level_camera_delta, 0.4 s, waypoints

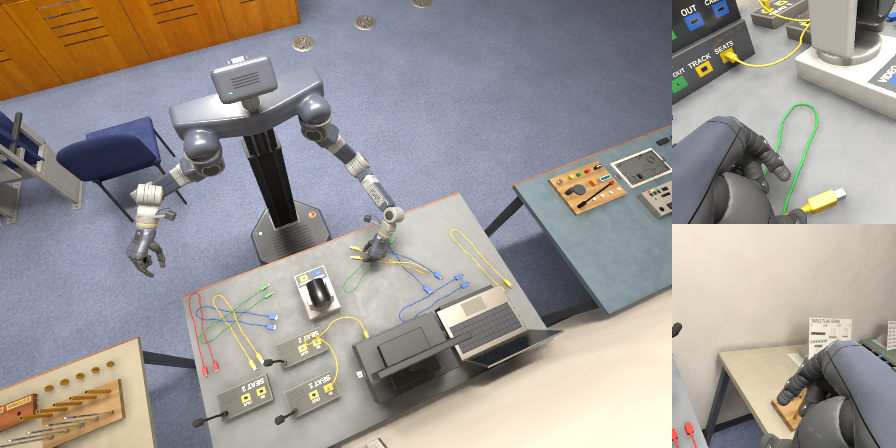R -579 1048 334, 15 88 -44, -43 -34 -83, 16, tips 15 25 125, 15 69 126, 7 44 74, -10 40 66, -21 39 59. L 126 1416 517, -42 91 4, 8 0 100, 15, tips 15 -26 124, 15 -69 125, 6 -44 74, -10 -40 66, -21 -39 59. Base. Camera 1477, 0 90 43, 100 0 0

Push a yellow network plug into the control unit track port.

R500500500500500500499t500500500i500500500m500500499r500500500l500500500 L481537503499500500497t501499500i500502500m500500500r500500501l500500500 B500500500
